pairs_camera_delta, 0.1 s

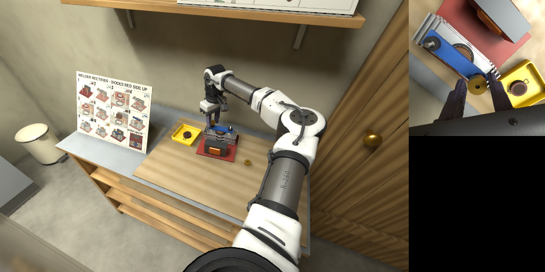R 38 -62 786, -1 71 70, -78 43 -45, 34. Base. Head 23 44. Camera 1456, 0 -72 -70

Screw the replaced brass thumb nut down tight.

position x=+0 y=+0 z=+0 rotation rx=+0.0 ry=-22.7 rz=-22.1 | base forward=+0 left=+0 turn_left=+0.0 | head pan=+0.1 tilt=-0.1
